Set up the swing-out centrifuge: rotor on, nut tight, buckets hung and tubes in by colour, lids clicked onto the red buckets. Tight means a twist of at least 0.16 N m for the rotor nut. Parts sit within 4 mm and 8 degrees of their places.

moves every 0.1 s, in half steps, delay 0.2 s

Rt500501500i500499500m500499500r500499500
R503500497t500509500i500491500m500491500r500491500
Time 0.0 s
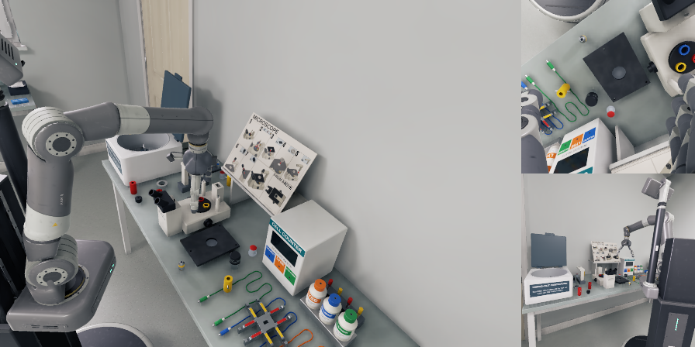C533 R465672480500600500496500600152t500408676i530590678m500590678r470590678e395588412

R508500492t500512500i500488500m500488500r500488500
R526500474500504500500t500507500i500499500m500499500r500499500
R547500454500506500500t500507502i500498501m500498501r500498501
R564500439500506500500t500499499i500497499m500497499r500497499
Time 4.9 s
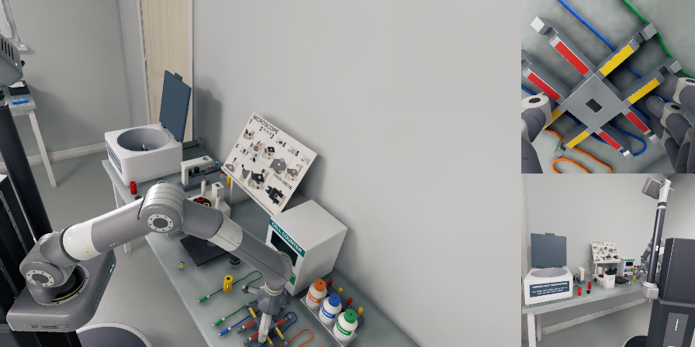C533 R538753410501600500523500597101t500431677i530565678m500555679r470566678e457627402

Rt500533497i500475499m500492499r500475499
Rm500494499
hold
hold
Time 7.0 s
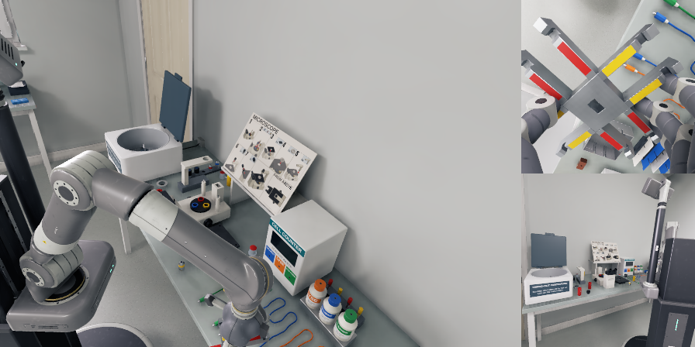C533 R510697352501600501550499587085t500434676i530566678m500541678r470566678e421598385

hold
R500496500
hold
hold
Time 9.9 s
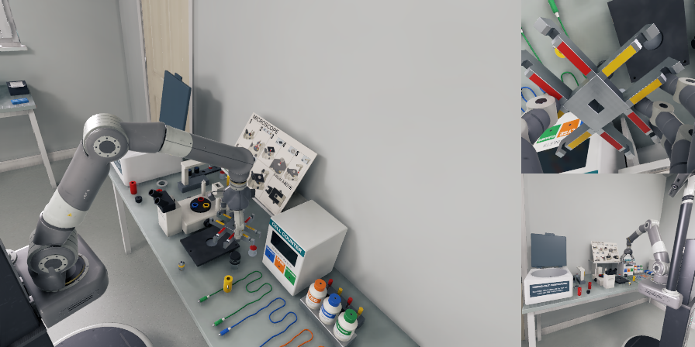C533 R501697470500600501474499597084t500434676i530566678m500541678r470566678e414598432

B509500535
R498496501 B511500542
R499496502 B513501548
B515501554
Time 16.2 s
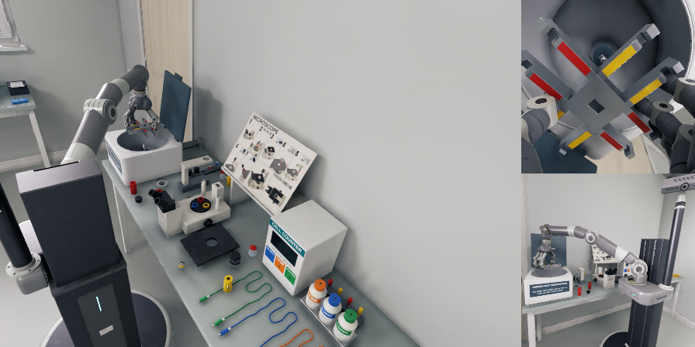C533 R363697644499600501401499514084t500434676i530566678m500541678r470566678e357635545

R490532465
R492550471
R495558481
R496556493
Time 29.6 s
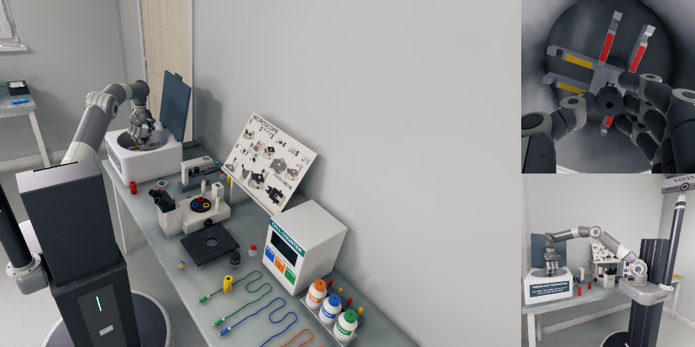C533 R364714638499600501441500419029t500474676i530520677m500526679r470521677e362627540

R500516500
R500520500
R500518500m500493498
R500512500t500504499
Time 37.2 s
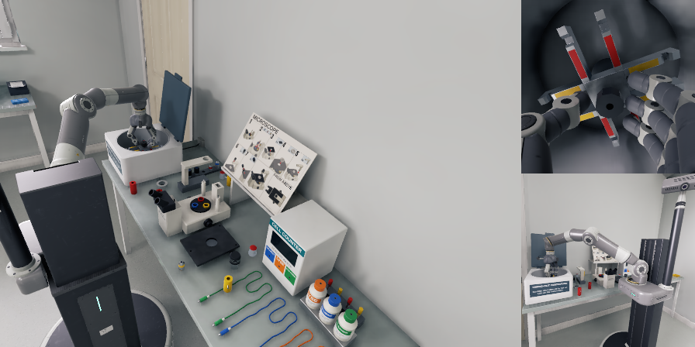C533 R364719637501600500590500544042t500466676i530531678m500531678r470532678e339634543

R500500500500394500500
R502500499500396500500
R501500498500396500500
R502500499500396500500
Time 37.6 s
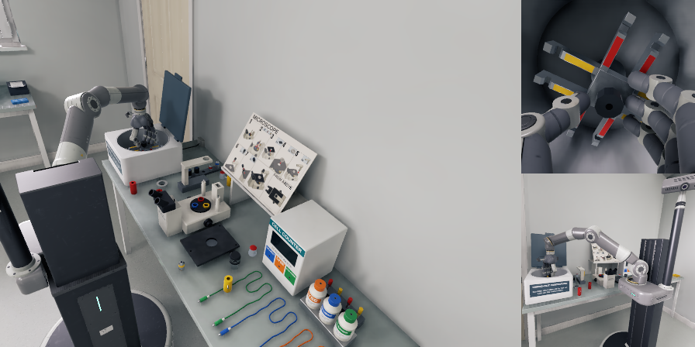C533 R364720637501600500520499598042t500466676i530531678m500531678r470532678e344630542

R502498501498396501500
R502500501498394501500
R500500500500394500500
R500500500500396500500
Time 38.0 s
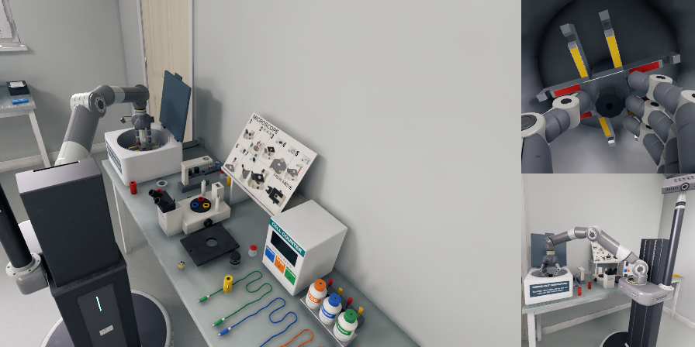C533 R364719637500600500451500587042t500466676i530531678m500531678r470532678e351629541

R500498500500396500500
R501500502500396500500
R501500502500396500500
R500500500498396501500
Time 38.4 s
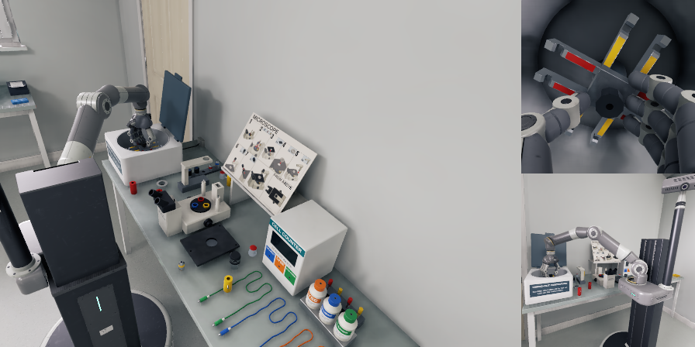C533 R364719637500600501403500526042t500466676i530531678m500531678r470532678e356628541

R501500502498394501500
R499500502500394500500e515502500
R498500501500396500500
R498500501500408500500
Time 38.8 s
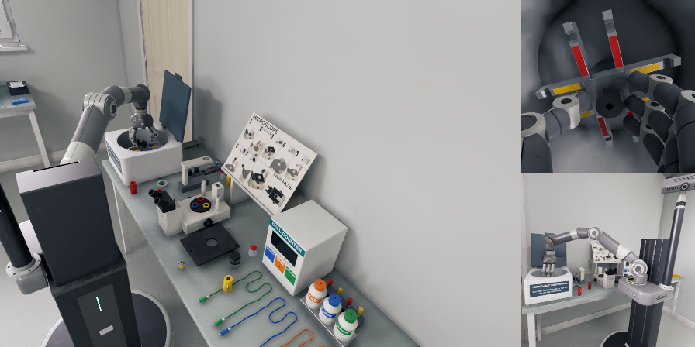C533 R364719637500600500420500440042t500466676i530531678m500531678r470532678e360629541

R500500500500442500500
R500500500500470500500e532504497
R499502498500480500500e554510500
R502502499501482502500e562514499
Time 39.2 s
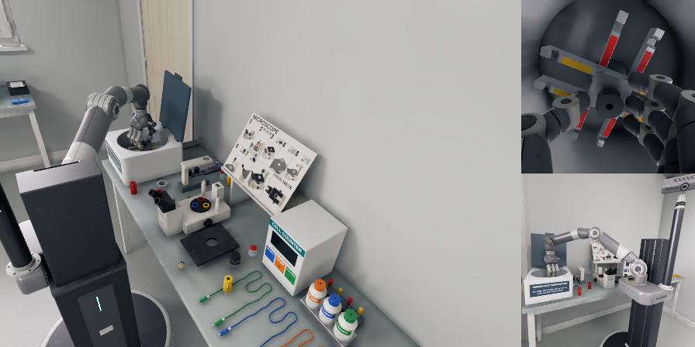C533 R364719638500600500450500413042t500466676i530531678m500531678r470532678e365629541

R500500500501482502500e563520501
R498496501500486500500e546520502
hold
R498500501
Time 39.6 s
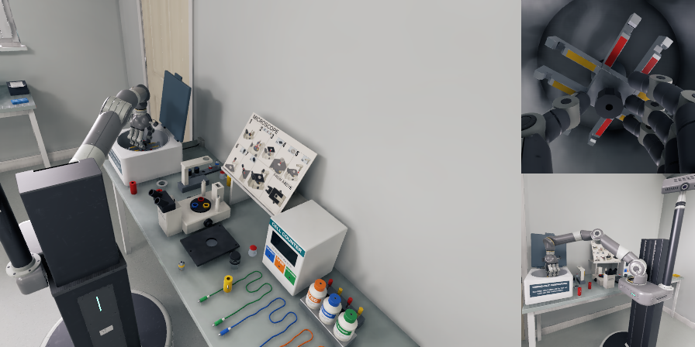C533 R364719638500600500461500408042t500466676i530531678m500531678r470532678e377633541

hold
R500500500t500502500i500498500m500498500r500498500
Rt500506500i500494500m500495500r500495500
Rr500495500
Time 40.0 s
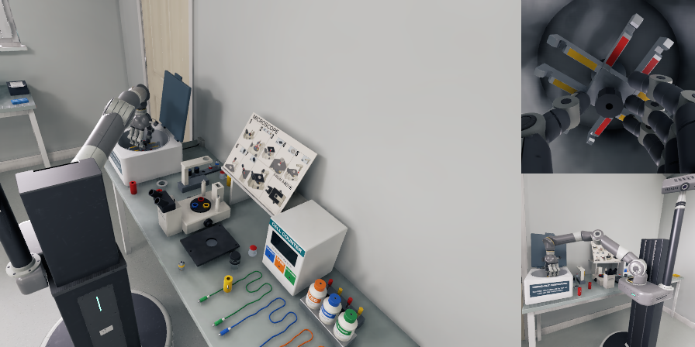C533 R364719638500600500461500408040t500467676i530530678m500530678r470531678e378633541

Rt500506500i500494500m500495500r500495500
Rt500502500i500499500m500499500r500498500
Rt500508498i500496499m500496499r500496499
Rt500515494i500493497m500492497r500493497
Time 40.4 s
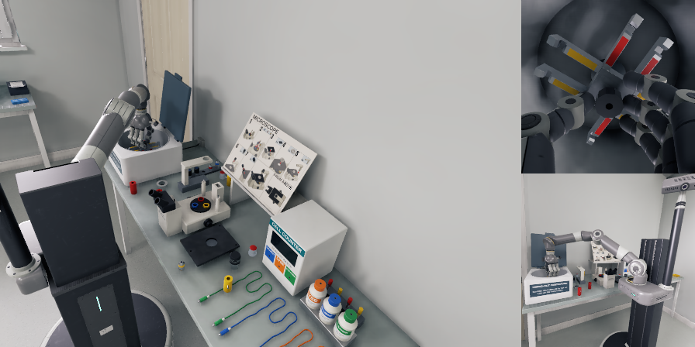C533 R364719638500600500461500408032t500472676i530525678m500527678r470526678e378633541

Rt500519492i500490497m500489497r500491497
Rt500516494i500493498
R499498498500518500500t500516494i500495499m500487497r500495499
R499498496500542500500t500515495
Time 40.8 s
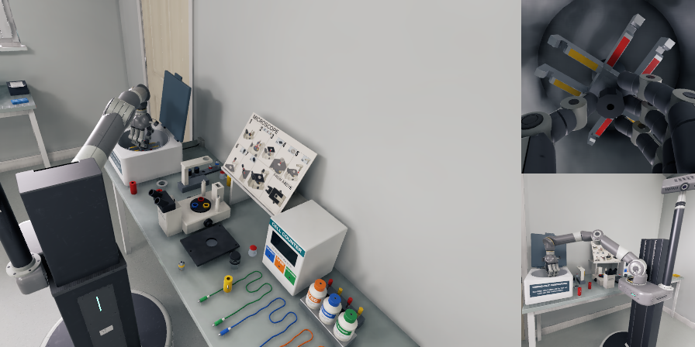C533 R364720638500600500461500408028t500476675i530516676m500528678r470518675e378634541

R499498496500568500500t500513496i500499500r500499500
R499498496500588500500t500512497i500501501m500487497r500501501
R499498496500598500500t500510497i500502501m500490498r500502501
R499498496502600499500t500508497i500503501m500491498r500503501
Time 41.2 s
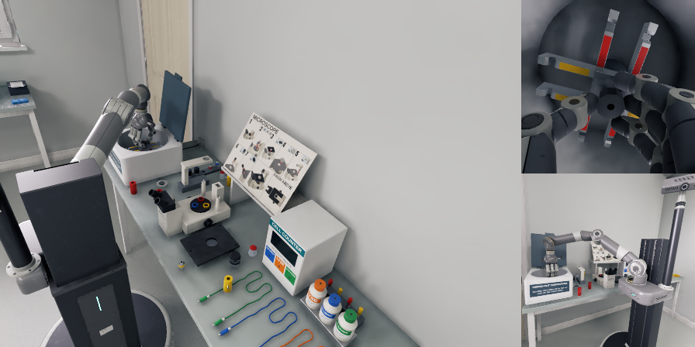C533 R365719638499600500418499443028t500476675i530515676m500528678r470516676e376633541

R497500497500600500500t500505498i500503501m500492498r500503501e491492496
R498500499500600500500t500503499i500504501m500493498r500504501
R498500499500600500500m500493498
R498500499499600498500
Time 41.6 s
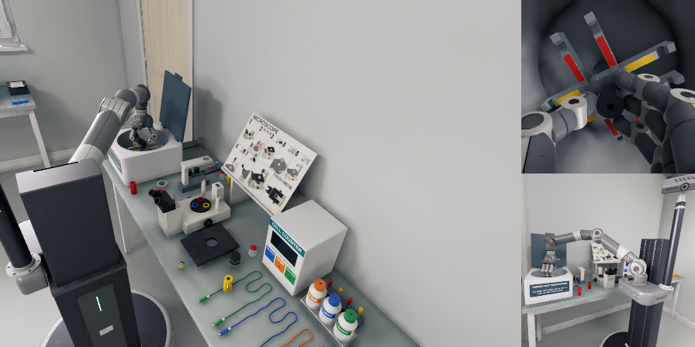C533 R365720637499600500400499506029t500475675i530518677m500527678r470519677e373631541

R498500499500600500500t500507498i500500499m500492498r500500501
R498500499500600500500t500508497i500499500r500499500
R498500499500598500500t500509497i500498500m500492498
R498500501500600500500t500509497m500491498r500498499e488496501
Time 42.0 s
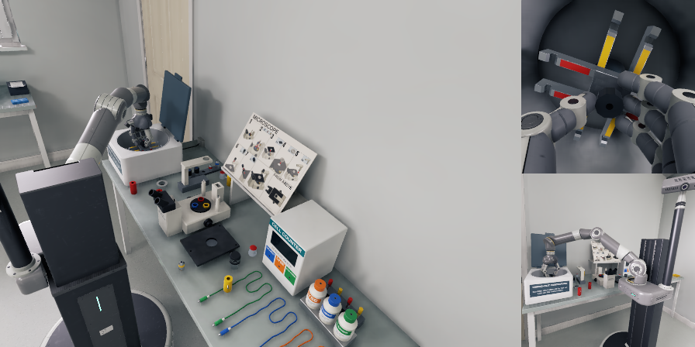C533 R364720637500600500432500573029t500475676i530519676m500527678r470520677e369629540

R498500501500602500500
R498500501500602500500t500508498r500499500
R498500501500602500500
R499500502500604500500t500507498i500501500m500492498r500501500
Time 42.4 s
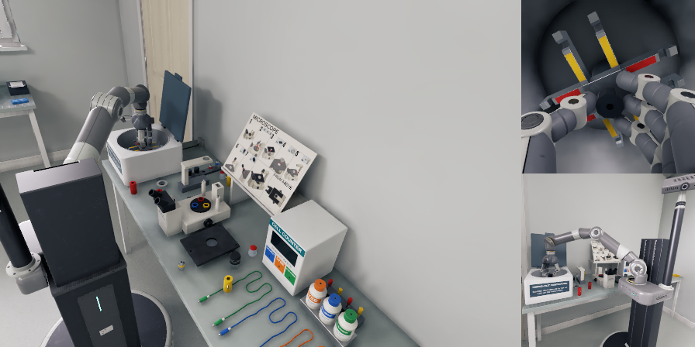C533 R364720637500600500502500600029t500475675i530518677m500527678r470519676e365628541

R499500502500604500500t500506498m500493498
R499500502500604500500t500505498i500502500
R501500502500604500500
R501500502499604498500e484504502
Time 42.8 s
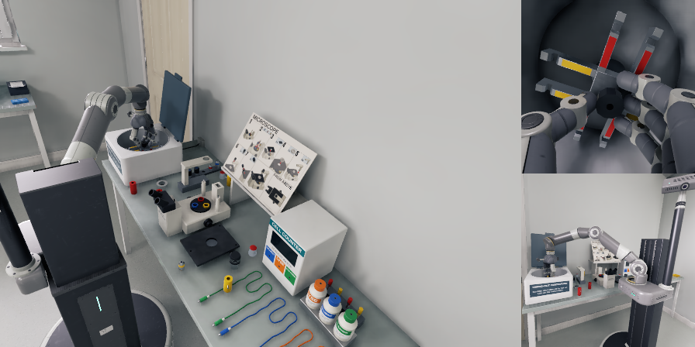C533 R364720637500600500579500561029t500475676i530519677m500527678r470520677e360628541

R501500502499604498500t500508498i500499500m500492498
R501500502500604500500t500510497i500498500m500491498r500499500
R501500502500602500500r500498500
R502500501500602500500m500490498
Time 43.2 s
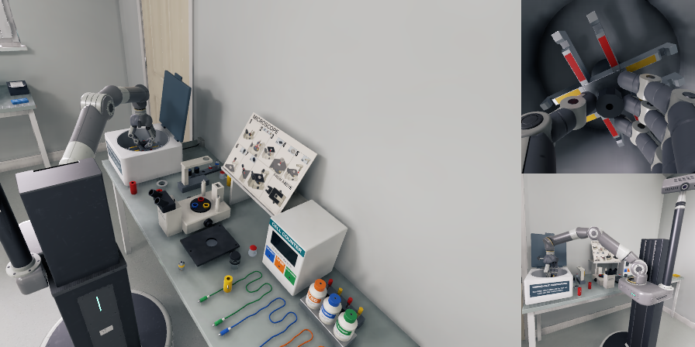C533 R364720637500600499599500486028t500475676i530518677m500527678r470519677e356629541

R502500499500604500500t500508498m500491498
R502500499500606500500t500506498i500501500m500492498r500501500
R502500499500608500500t500504499m500493499r500502501
R502500499499608498500t500503499i500502501r500503501
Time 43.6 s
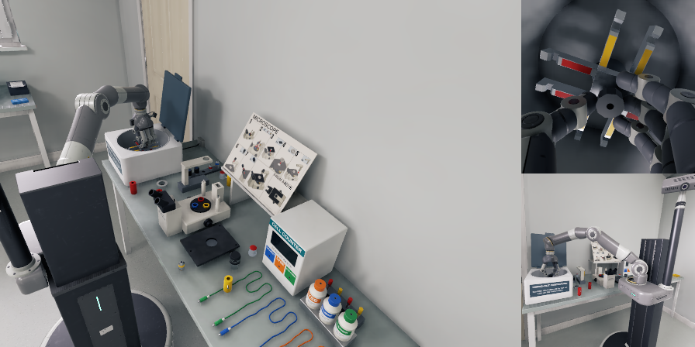C533 R364720638499600500559500420029t500475676i530518677m500527678r470518677e351630542

R502500499499608498500i500502501m500494499
R502502499500608500500t500503499e482506501
R502502499500608500500r500501500
R502502499500594500500i500501500r500501500
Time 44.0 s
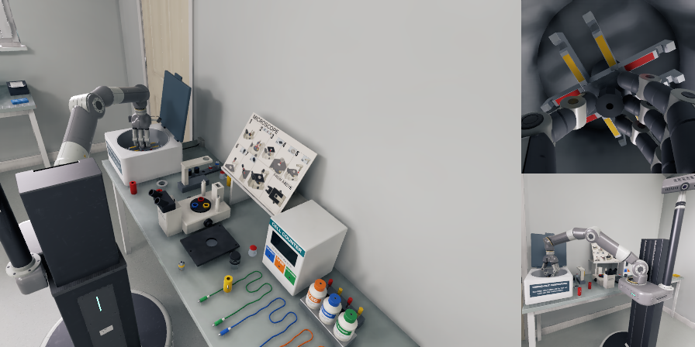C533 R364720638500600500481500402029t500474676i530520678m500527679r470521677e346631543

R500502500500572500500m500494498e466516503
R500500500500542500500t500504499
R500500500500516500500
Rt500505499i500499500m500493498r500499500
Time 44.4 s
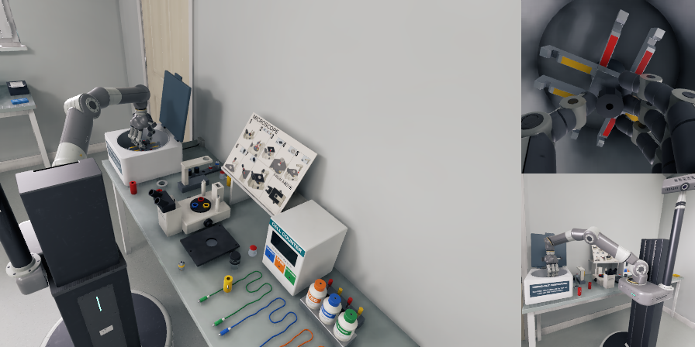C533 R364720638500600500440500420029t500474676i530520678m500527679r470521677e340634543

Rt500506499
hold
Rt500502499m500497499
Rt500499500i500501500m500501500r500501500
Rt500498500i500503500m500502500r500503500
Rt500497500i500504500m500503500r500504500
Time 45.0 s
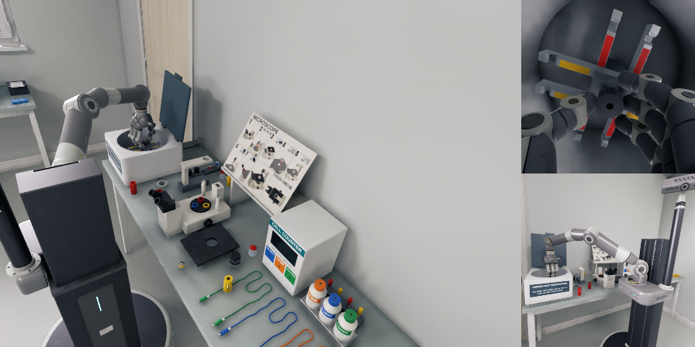C533 R364720638499600500439500420030t500474676i530520678m500528679r470521677e340634543

Rt500496500i500505500m500504500r500505500
Rt500493499i500509500m500505499r500508500
Rm500502499
Rt500496500
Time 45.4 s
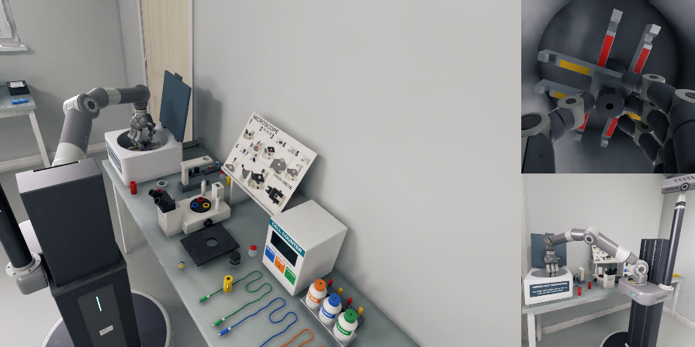C533 R364720638499600500439500420039t500470676i530526678m500532678r470526677e340634543

Rm500499500
Ri500501500
R500500500500482500500
R500500500500458500500
R500500500500430500500r500501501
